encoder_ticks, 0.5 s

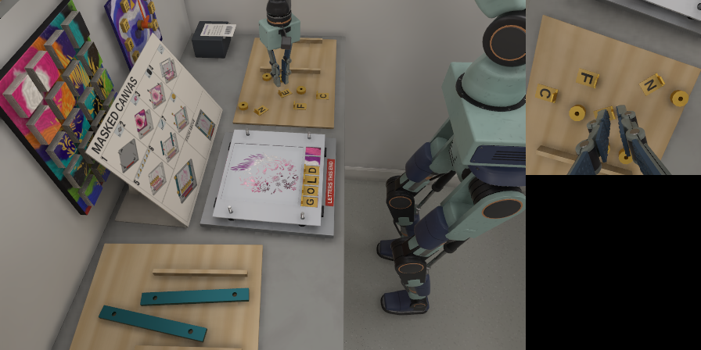R joints 37 44 25 95 -24 46 -124, 529 -174 91, 0 0 -100, 85 53 0, 14. Torso joints 426. Base. Camera 435 742 799, 12 -61 -78, -99 -11 -6
2472,2545,2332,3132,1779,2576,639,14,426,0,0,2048

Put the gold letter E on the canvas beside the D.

2481,2589,2324,3104,1757,2558,603,14,426,0,0,2048
